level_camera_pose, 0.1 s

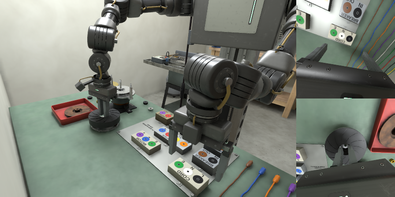R -166 340 622, 0 100 0, -83 0 56, 16. L 118 294 317, 0 100 0, 74 0 -67, 110. Base. Camera 1253, 1 40 92, 100 -3 0
R458585405500600500417500556016 L529574329500600500574500433110 B500500500

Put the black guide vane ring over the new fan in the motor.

R459573408500600500417500556019 L529573329500600500574500433110
